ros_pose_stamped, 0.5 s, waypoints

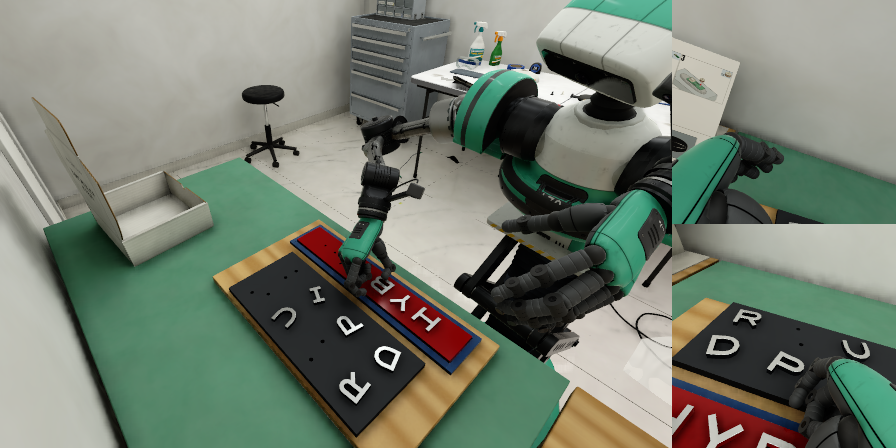R 455 -124 47, -3 46 -89, 99 10 2, 29, tips 16 16 107, 16 78 108, 6 43 74, -10 40 65, -21 39 59. L 471 92 305, 40 -71 -58, -86 -51 3, 96, tips 15 12 123, 21 -106 124, 4 -106 125, -13 -107 122, -28 -104 102. Camera 786 207 573, -46 -64 -62, -81 59 -1
right_pose: {position: {x: 0.4550, y: -0.1238, z: 0.0468}, orientation: {x: -0.650, y: -0.721, z: -0.166, w: 0.170}}
right_gripper: {position: 0.0293}
right_thumb: {thumb_x: 0.0159, thumb_y: 0.0161, thumb_z: 0.1070}
right_index: {index_x: 0.0160, index_y: 0.0776, index_z: 0.1079}
right_middle: {middle_x: 0.0062, middle_y: 0.0432, middle_z: 0.0740}
right_ring: {ring_x: -0.0098, ring_y: 0.0399, ring_z: 0.0652}
right_little: {little_x: -0.0210, little_y: 0.0389, little_z: 0.0595}
left_pose: {position: {x: 0.4708, y: 0.0924, z: 0.3051}, orientation: {x: 0.776, y: -0.433, z: 0.392, w: 0.241}}
left_gripper: {position: 0.0960}
left_thumb: {thumb_x: 0.0150, thumb_y: 0.0120, thumb_z: 0.1231}
left_index: {index_x: 0.0211, index_y: -0.1056, index_z: 0.1242}
left_middle: {middle_x: 0.0040, middle_y: -0.1062, middle_z: 0.1253}
left_ring: {ring_x: -0.0126, ring_y: -0.1069, ring_z: 0.1215}
left_little: {little_x: -0.0281, little_y: -0.1044, little_z: 0.1022}

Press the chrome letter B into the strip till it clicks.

right_pose: {position: {x: 0.4613, y: -0.1222, z: 0.0279}, orientation: {x: -0.652, y: -0.720, z: -0.159, w: 0.179}}
right_gripper: {position: 0.0296}
right_thumb: {thumb_x: 0.0166, thumb_y: 0.0155, thumb_z: 0.1073}
right_index: {index_x: 0.0159, index_y: 0.0777, index_z: 0.1079}
right_middle: {middle_x: 0.0062, middle_y: 0.0433, middle_z: 0.0742}
right_ring: {ring_x: -0.0098, ring_y: 0.0400, ring_z: 0.0663}
right_little: {little_x: -0.0209, little_y: 0.0396, little_z: 0.0586}
left_pose: {position: {x: 0.4711, y: 0.0922, z: 0.3051}, orientation: {x: 0.775, y: -0.433, z: 0.392, w: 0.241}}
